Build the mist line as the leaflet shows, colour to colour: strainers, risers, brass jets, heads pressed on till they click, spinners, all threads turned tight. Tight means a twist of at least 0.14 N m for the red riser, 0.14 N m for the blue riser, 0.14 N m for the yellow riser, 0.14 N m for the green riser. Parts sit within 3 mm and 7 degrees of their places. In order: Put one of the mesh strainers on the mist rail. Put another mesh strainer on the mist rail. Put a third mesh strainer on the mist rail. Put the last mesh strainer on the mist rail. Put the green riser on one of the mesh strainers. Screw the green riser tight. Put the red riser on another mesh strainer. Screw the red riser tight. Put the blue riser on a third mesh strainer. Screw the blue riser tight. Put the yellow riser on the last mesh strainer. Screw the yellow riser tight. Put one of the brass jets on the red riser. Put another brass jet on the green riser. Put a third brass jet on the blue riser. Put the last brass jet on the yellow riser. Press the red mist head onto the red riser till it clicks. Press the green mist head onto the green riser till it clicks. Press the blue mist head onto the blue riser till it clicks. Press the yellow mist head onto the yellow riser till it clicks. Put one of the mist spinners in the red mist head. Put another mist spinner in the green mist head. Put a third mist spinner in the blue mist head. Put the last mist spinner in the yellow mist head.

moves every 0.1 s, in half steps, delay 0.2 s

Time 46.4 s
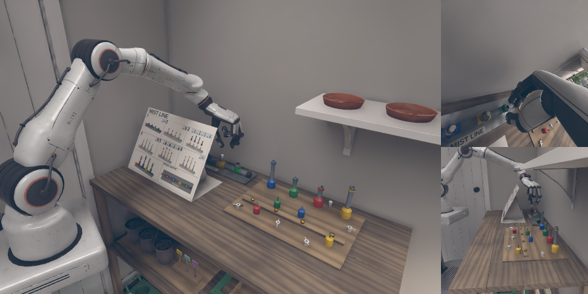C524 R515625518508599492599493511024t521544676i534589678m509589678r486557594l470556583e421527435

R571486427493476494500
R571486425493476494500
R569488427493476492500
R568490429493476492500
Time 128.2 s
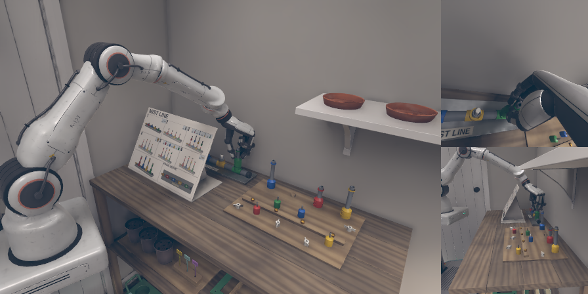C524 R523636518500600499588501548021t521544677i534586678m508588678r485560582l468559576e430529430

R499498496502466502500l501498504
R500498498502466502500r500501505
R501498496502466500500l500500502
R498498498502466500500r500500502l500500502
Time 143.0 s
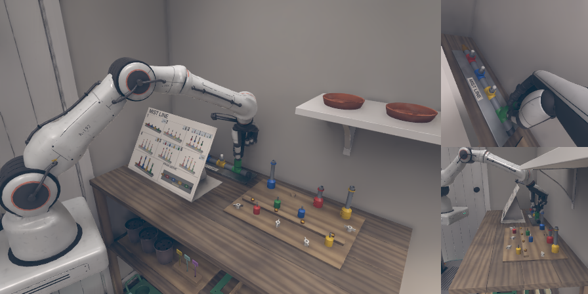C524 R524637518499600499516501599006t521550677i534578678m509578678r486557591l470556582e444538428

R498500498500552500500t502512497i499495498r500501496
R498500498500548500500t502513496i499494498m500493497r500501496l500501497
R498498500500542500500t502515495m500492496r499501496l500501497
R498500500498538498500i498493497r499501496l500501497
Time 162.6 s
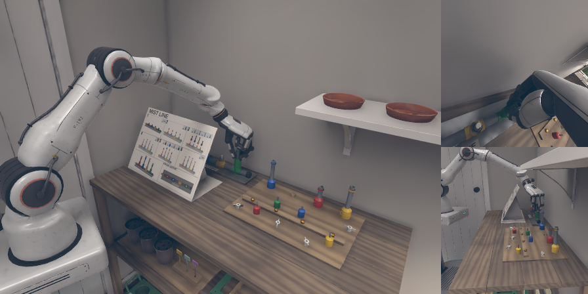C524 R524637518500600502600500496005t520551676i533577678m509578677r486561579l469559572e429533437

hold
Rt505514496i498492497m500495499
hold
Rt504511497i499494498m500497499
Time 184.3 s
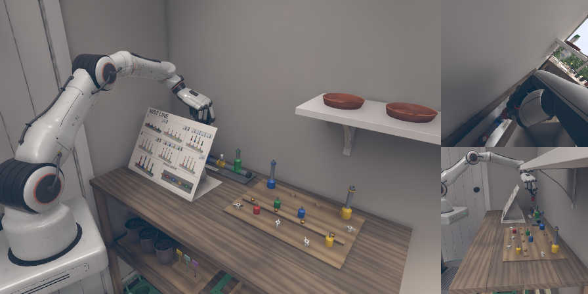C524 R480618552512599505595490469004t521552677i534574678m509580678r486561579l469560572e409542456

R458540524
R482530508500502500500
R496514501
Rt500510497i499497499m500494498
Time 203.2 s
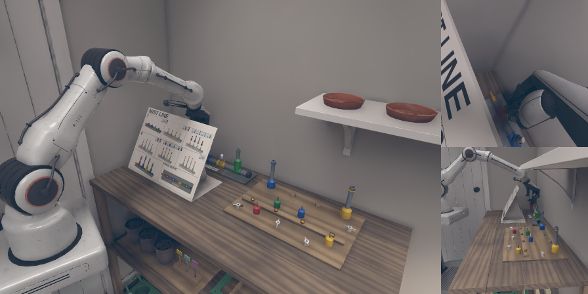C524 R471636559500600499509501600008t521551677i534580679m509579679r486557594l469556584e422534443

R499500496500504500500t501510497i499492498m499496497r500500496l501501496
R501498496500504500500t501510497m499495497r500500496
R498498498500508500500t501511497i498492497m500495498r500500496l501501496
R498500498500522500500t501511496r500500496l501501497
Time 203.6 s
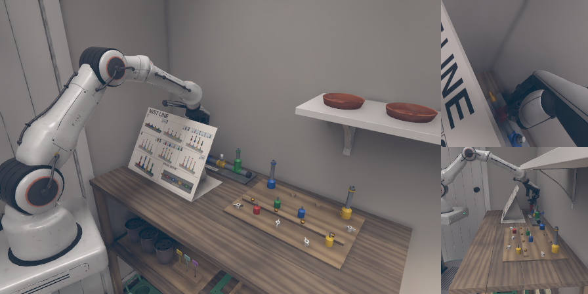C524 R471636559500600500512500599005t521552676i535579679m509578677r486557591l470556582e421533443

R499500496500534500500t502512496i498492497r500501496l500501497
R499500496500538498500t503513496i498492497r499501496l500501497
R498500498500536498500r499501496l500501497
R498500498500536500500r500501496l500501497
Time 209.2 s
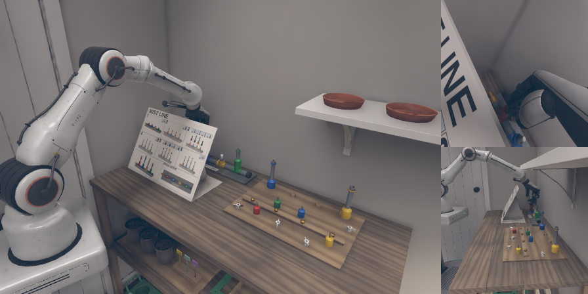C524 R471636559500600500512500599007t521551676i534580678m509579677r486557594l470555584e421533443

R498496498500534500500r500500496l501501496
R498498498500538500500t502510497r500501496
R498498498500538498500t503511497i498494498m500495498r500501496l500501497
R498496498498536498500t503513496r500501496l500501497
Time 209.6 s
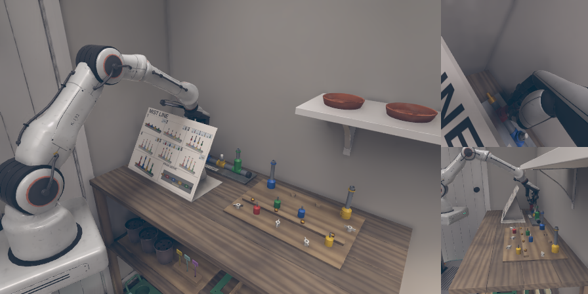C524 R471636559499600500531500595005t520552676i534579678m509578677r486557587l470557578e418531442

R498496500498534498500i498493498m499494498r500501496l500501497
R498498500500536498500t503513496r500501497l500501497
R498498498500540500500r499501497
R498498498498546500500
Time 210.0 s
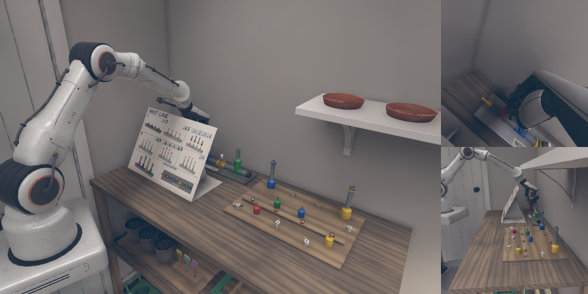C524 R471636559499600500553500585005t520552676i534579678m509578677r486558583l470558575e415530443

R498498500498552498500m500495498r499502499l500501499
R500498500498566498500
R500498500498580498500
R500498500498584498500t504514496m500496498r500502499
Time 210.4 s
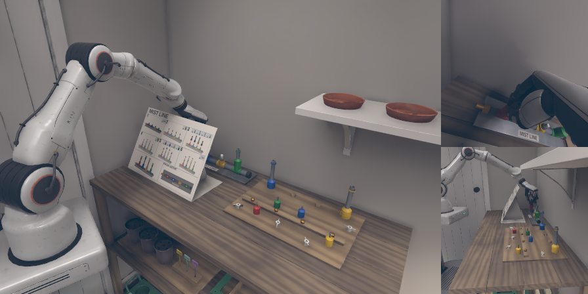C524 R470636559499600501578500562005t520552676i534579678m508577677r486559580l469559573e411531445

R500498500498582500500
R502496500496572499500
R502496500496564499500
R500498500498546500500
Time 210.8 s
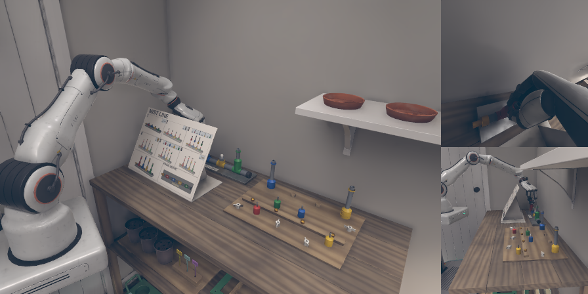C524 R470636559500600501600500500005t520552676i534578678m509577677r486561579l469560572e408546459

hold
R500498498498504500500
hold
hold
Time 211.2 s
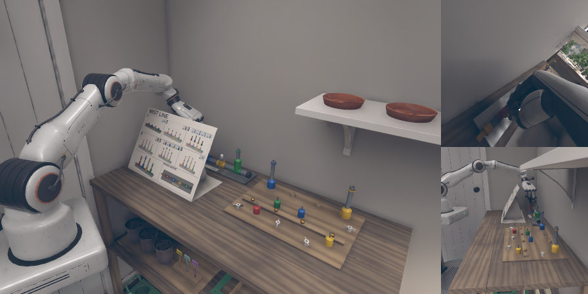C524 R470636559500600500596500473005t520552676i533578678m509577677r486561579l469560572e409555464

hold
R502496498500498500500t502507498i499497499m500498499
R502496498500492500500t500499500i500501500m500501500
R502496498500470500500
R501496496502448500500t500499500i500502500m500502500
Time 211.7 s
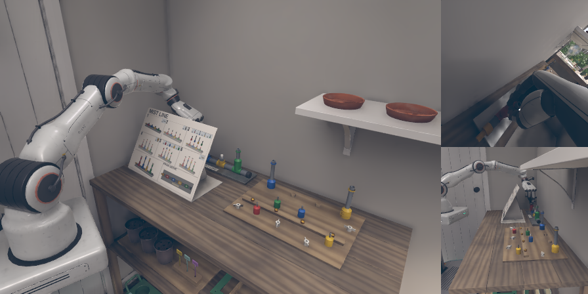C524 R470636560501600499596499473005t519551676i533578678m509577677r486561579l469560572e409556465

R499496496502432500500t500499500i500503500m500503500
R497496495502424500500t500498500i500504500m500504500
R499496496502420500500t501494500i500508500m500508501r500499502l500499502
R499496494502418500500t501495500r500497509l501497507
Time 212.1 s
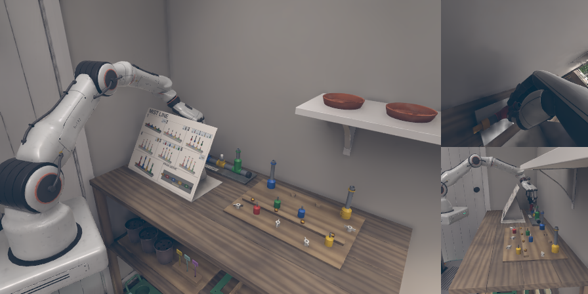C524 R471636560501600499600500508010t520548677i533580678m508580677r486561579l469560572e408543457

R499496494502426500500t501498500r500498506l501498505
R499496496504438501500t501501500r500496506l501498507
R501496496503450503500r500497505l501499506
R503498495502456502500l501499505
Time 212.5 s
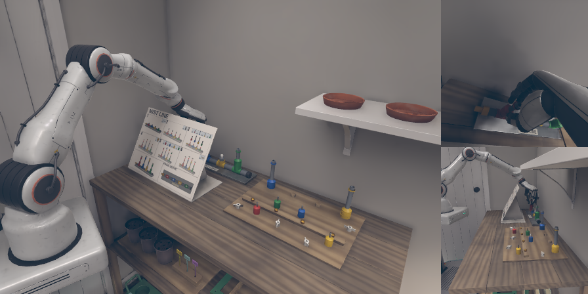C524 R470636559501600499575500566023t520544677i533588678m508587678r486559586l469557578e412531445

R503496497502462500500r500500503
R501496496502466500500m501501500r500501502l500500501
R501496496502468502500r500501502
R501498496502468502500r500501502
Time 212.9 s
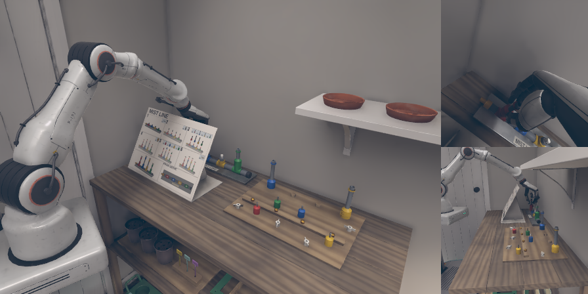C524 R470636559501600499550500587022t521545677i533588678m508588678r486556592l470556584e415530443

R501498496502466502500
R500496498502462502500
R500498498502460502500
R500498498502460502500
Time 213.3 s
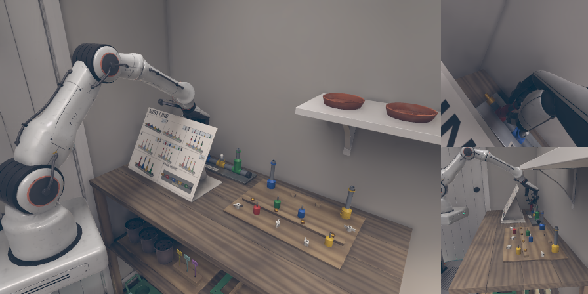C524 R471636559501600499527501596022t521545677i533588678m509588678r486557594l469556584e419532442

R500496498502474502500
hold
R498498498502498500500
hold
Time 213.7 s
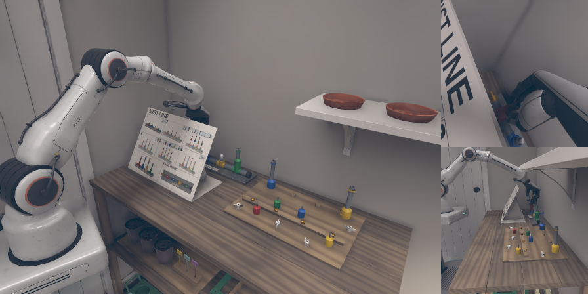C524 R471636559500600500504500600022t521545677i533588678m509588678r486557594l469556584e423535443

hold
R500498498500502500500t500502500i500498500m500497500
R500498498500504500500t500505500i500495500m500495500
R498498498500506500500t500505500i500495500m500495500
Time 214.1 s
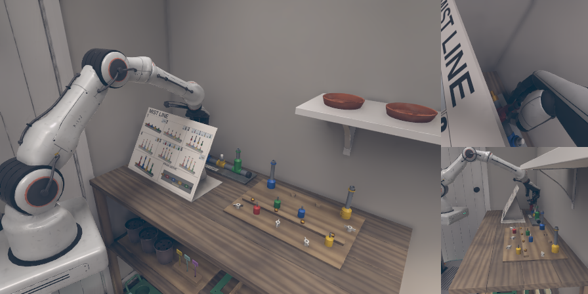C524 R471636559500600500504500600022t521545677i533588678m509588678r486557594l469556584e423535443

Rt500505500i500495500m500494500
R498496498500504500500t500504500i500495500m500495500
R498498498500504500500t501500500i500495500m500494500
R498498498500504500500t500499500i500494500m500494500
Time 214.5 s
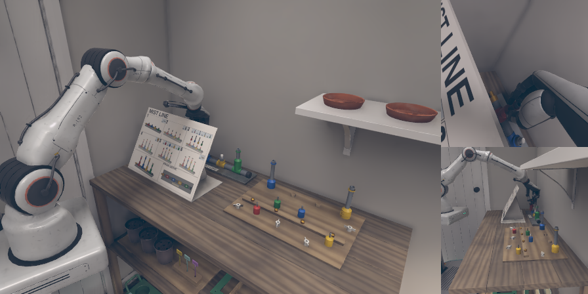C524 R471636559500600500507500600012t521550677i534583678m509582678r486557594l469556584e422534443

R499498496500504500500t501505499i500498499m499498499
R499498496500506500500t501512497i499497498m499497497r500501497l501500498
R499500496500506500500t502517495i498495497m499494496r500500496l501501496
R501498496500504500500t502516495i498494498r500500496
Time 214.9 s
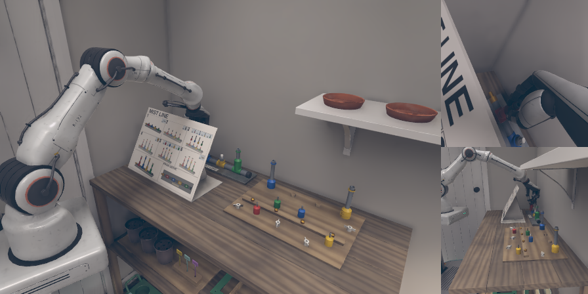C524 R471636559500600500510500599008t521549677i534579679m509578679r486557594l469556584e421534443

R500496498500506500500i499493498m500493497r500500496l501501496
R500498498500520500500r500500496l501501497
R500498498500536500500r500501496l500501497
R498498498500540500500r500501496l500501497
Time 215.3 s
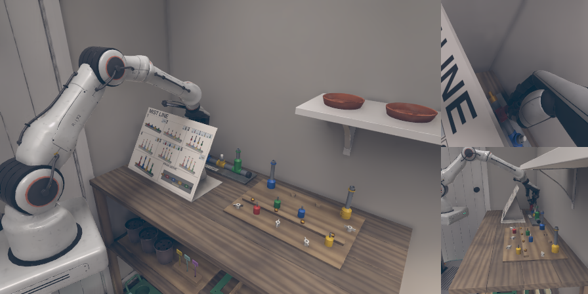C524 R471636559500600500515500599005t521552676i534579678m509578678r486557589l470557580e421533443

R498498498500536498500
R498498498500536498500r499501496l500501497
R498498500498536498500
R498498500498538500500r500501497l500501497
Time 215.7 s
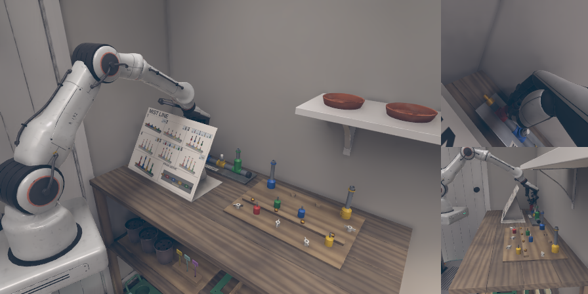C524 R471636559499600500541500591005t521552676i534579678m509578678r486558584l470558576e417531442

R498498500498540500500
R498498500500544498500t503515495r500502498
R500498500500550498500
R500498500498566498500
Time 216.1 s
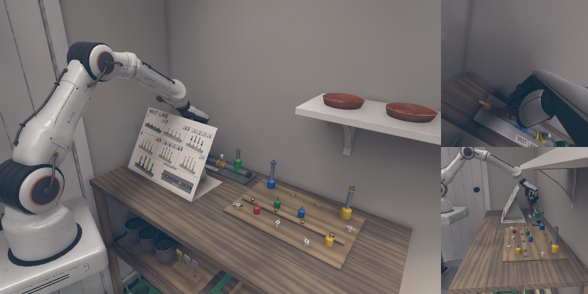C524 R471636559499600500568501573005t520552676i534578678m509578678r486559580l469560572e412531444

R500498500498580500500
R500498500498584498500
R500498500498580498500
R502498500496574499500
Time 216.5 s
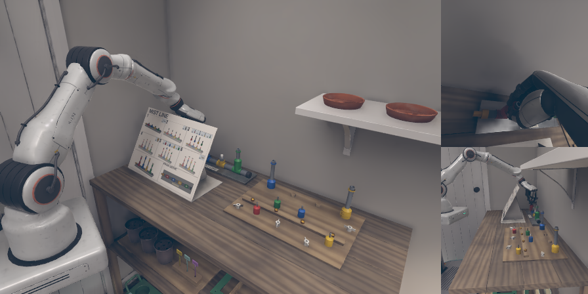C524 R470636559499600501596500529005t521552676i534578678m509578678r486560579l469560572e409538453

R502498500496566499500
R502498500498546500500
R502498498500520500500
R502498498
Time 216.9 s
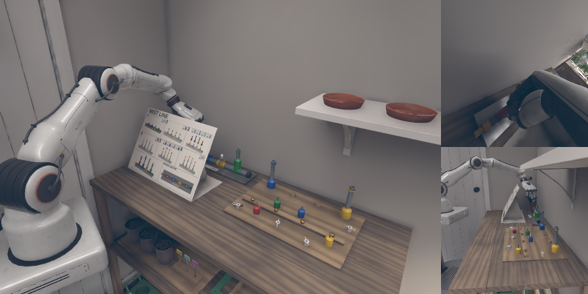C524 R471636559500600500598500481005t520551676i534577678m509577677r486560579l469560572e409551462

hold
Rt505516496m499495498r499501500
Rt502507498i499498499m500497499r500501500
R502498498500496500500t500499500i500501500m501500500r501500500
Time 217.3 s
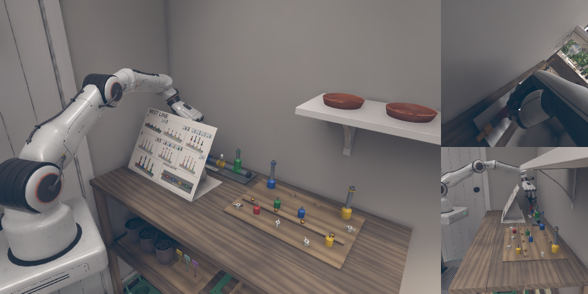C524 R471636559501600500596500473005t520551677i534577678m509578678r486560579l469560572e409555465

R502498498500480500500m500501500r500499500
R500498498500456500500t500499500i500502500m500502500
R498496498500438500500t500499500i500503500m500503500
R499496496500426500500t500498500i500504500m500504500
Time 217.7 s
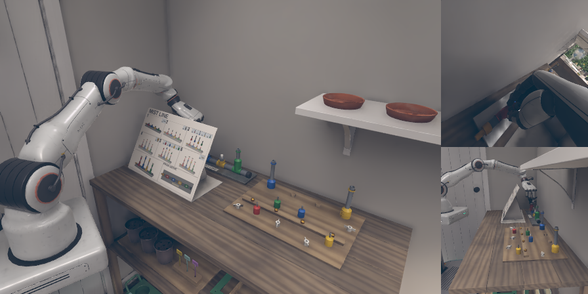C524 R471636560501600500599499483008t519549677i534578678m509578678r486560580l469560572e409553463

R499496494502420500500t501494499i500508500m500510500r500499502l500499502
R499496494502416500500r500498509l501497508
R497496493504422501500t502498500m500505500r500498507l501498505
R499496496503434503500t501501500l501498508
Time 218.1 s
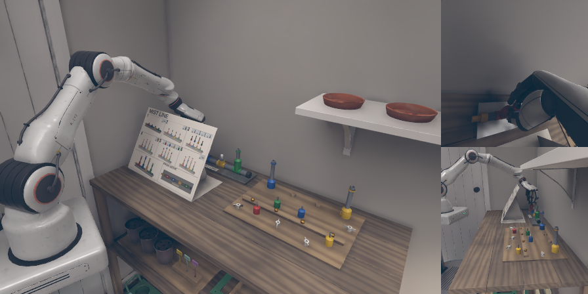C524 R471636559500600499592500539020t520545676i534585678m509586678r486559581l469559573e409537452

R501496496502446502500m500499500r500500503l501499506
R501496496502454500500t500501500r500500503
R501496496504460501500r500500503
R503496495503464503500r500500503l500500501
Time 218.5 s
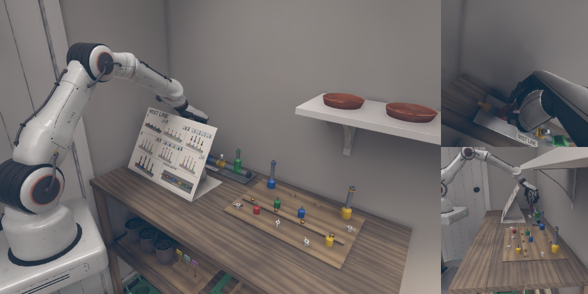C524 R470636559501600499561501579023t521544676i534588678m509588678r486557590l470556583e413531444

R503498497502466502500r500500503
R501498496502466502500
R501498496502466502500
R501496496502466500500
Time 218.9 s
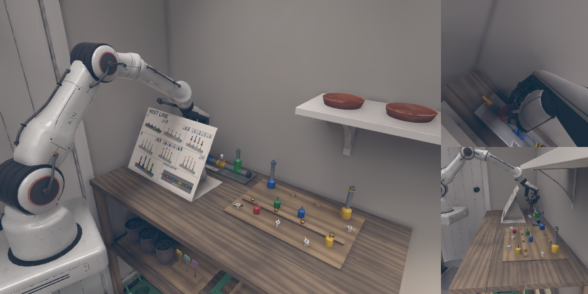C524 R471636559500600499538501592022t521544676i534588678m509588678r486557593l470556584e417531442

R500496498500464500500
R500498498502460502500
R500498498502466502500
hold
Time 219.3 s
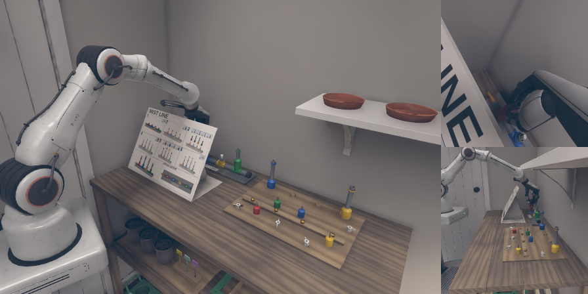C524 R471636559501600499515501599022t521544676i534588678m509588678r486557593l470556584e420533443

hold
hold
hold
Rt500504500i500496500m500496500
R498498498500504500500
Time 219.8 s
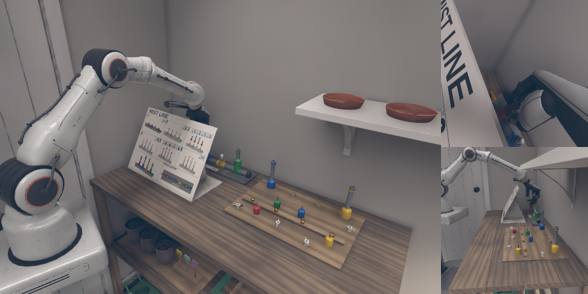C524 R471636559500600500504500600022t521544676i534588678m509588678r486557593l470556584e423535443

R498498498500506500500t500504500i500496500m500495500
R498496498500504500500t500504500i500496500m500495500
R500496498500504500500t500504500i500496500m500495500
R500498498500504500500t500504500i500496500m500495500
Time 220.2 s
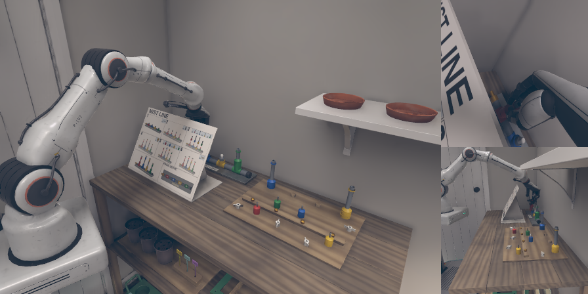C524 R471636559500600500507500600012t521549676i534583678m509582678r486557593l470556584e422534443

R498498498500504500500t500499500i499500500m500495500
R499498496500504500500t500501500i499500500m500499500
R499498496500506500500t501507498i499497499m500498498r500500499l500500499
Rt501512496i499494498m499496497r500500496l501500496
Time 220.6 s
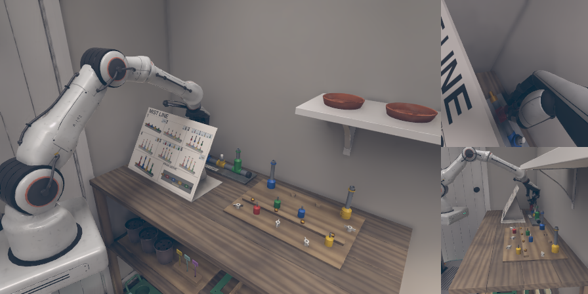C524 R471636559500600500510501599009t521550677i533581678m509578679r486557593l470556584e422534443

R498498498500504500500
R500498498502508500500t501510497r500500496l501501496
R500498498500522500500r500500496l501501496
R498498498500534500500r499500496
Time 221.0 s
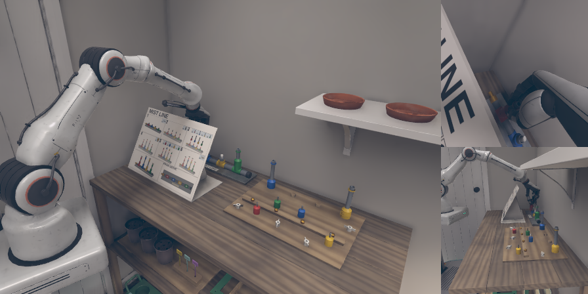C524 R471636559500600500514501599006t521552676i533580678m508578677r486557589l470556581e421534443

R498498498500538498500t502512497i499494498m500496499r499501496l500501497
R498498498500538498500t503513496i499493498m500495498r500501496l500501497
R498498498500536498500t503514496r500501496l500501497
R498498500498534498500r500501497l500501497
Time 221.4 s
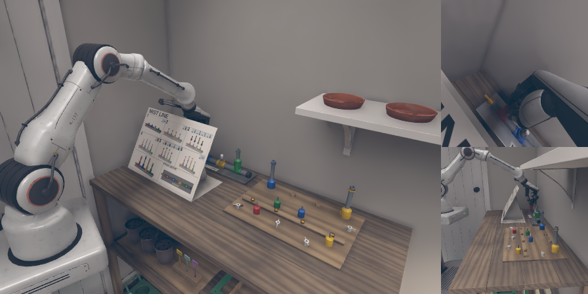C524 R471636559499600500538500593005t520553676i534580678m508578677r486558584l470558576e418531442

R498498500498536500500r499502498
R498498500498540500500l500501498
R500498500498546498500r499502499
R500498500498552498500
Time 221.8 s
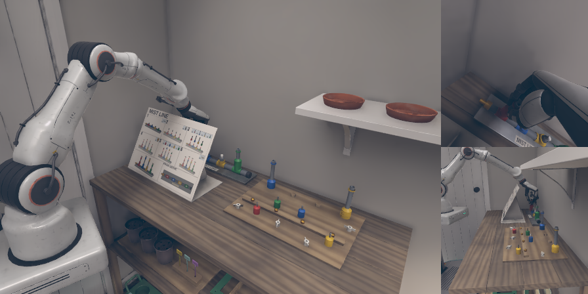C524 R470636559499600500565501576005t520553676i534579678m509578677r486559580l469559573e413530443

R500498500500566498500
R500498500498582498500
R500498500498584498500
R502498500498580498500
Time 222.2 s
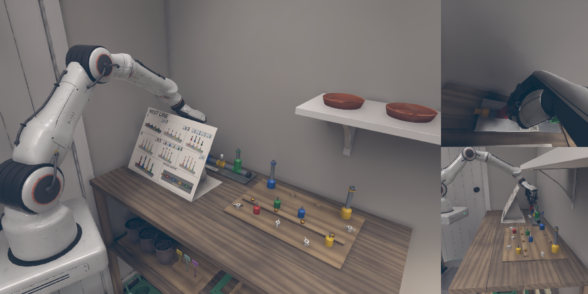C524 R470636559499600501590501544005t520552676i534579678m508577677r485560580l469559572e410533447

R502498500497574497500t505515496r500501499
R502498500496564499500
R502498500498546500500
hold
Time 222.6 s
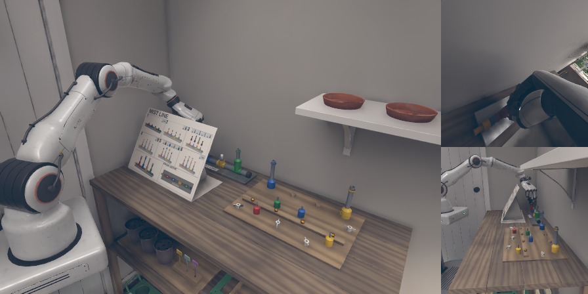C524 R470636559500600501599500487005t519552676i534578678m508577677r485561579l469559572e408546459

R502498498
hold
Rt505514496
Rt503507498i499497499m500498499
R502498498500498500500t500499500i500501500m500501500
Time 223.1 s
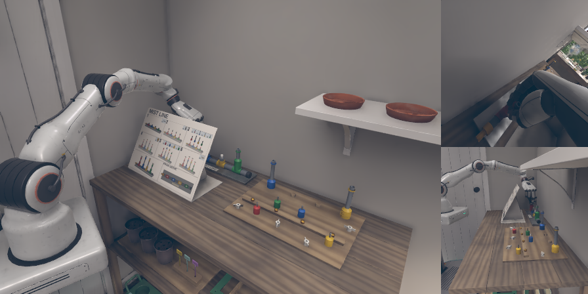C524 R470636559500600500596500473005t519552677i534579678m508577677r486561579l469559572e409555464

R502498498500480500500
R502498498500456500500t500499500i500502500m500502500
R501496496500438500500t500499500i500503500m500503500
R499496496502428500500t500498499i500504500m500504500
R499496494502420500500t501495499i500506500m500508500r500499502l500499502
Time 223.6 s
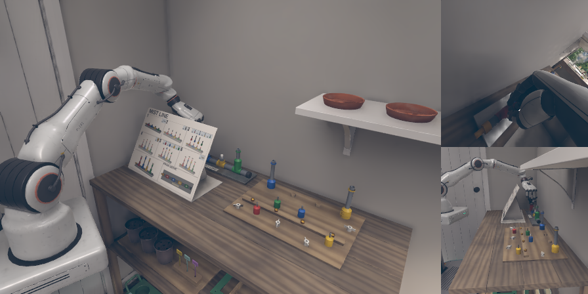C524 R471636560500600499600500495010t519549677i534580678m508579677r486561579l469559572e409545458

R499496494502416500500t502494500m500507501r500497509l501497508
R499496496504424501500t502497500i500504500r500498506l501498505
R499496496504436501500t501500500r500499503l501498508
R501496496504446501500m501501500r500498505l501499506
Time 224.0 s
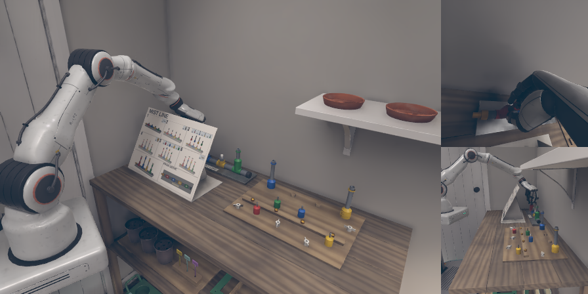C524 R470636559500600498585501553022t521543676i534587678m508587678r486558585l469557577e411532447

R503496497502454500500r500497505l501499505
R503494497502462500500r500499504
R501496496502464502500r500500503
R501498496502466502500r500501502l500500501
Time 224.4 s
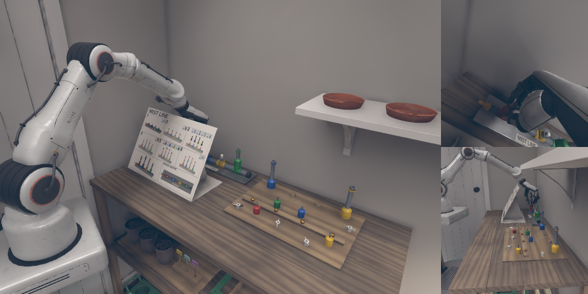C524 R471636559501600499558500581023t521544676i534588678m509588678r486556591l470555584e414530443

R501498496502466502500r500501502
R501496496502466502500
R503496497502466502500
R500498498502462502500l501500500
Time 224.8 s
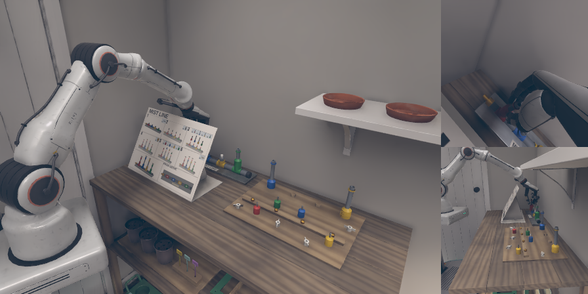C524 R471636559501600499535501594023t521544676i534588678m509588678r486557594l469555585e418531442

R500498498502460502500
R498496500502468502500
R500496498502484502500
R498498498502496502500
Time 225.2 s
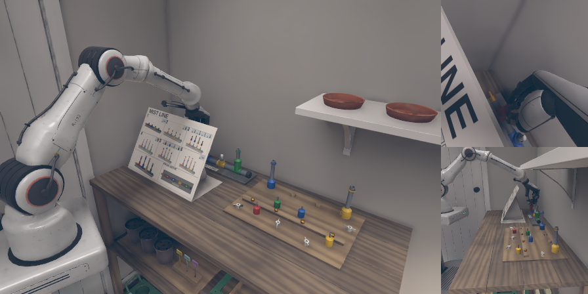C524 R471636559501600499508501600023t521544676i534588678m509588678r486557594l470555585e422535443

hold
hold
R498496498500502500500t500504500i500496500m500495500
R498498498500504500500
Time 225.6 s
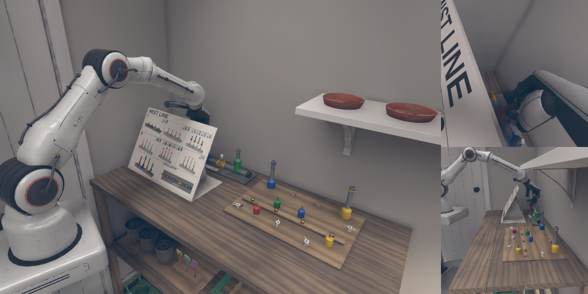C524 R471636559500600500504500600023t521544676i534588678m509588678r486557594l470555585e423535443

R498498498500504500500t500504500i500496500m500495500
R501498496500504500500t500503500i500496500m500495500
R500496498500506500500t500503500i500496500m500495500
Rt500503500i500496500m500495500
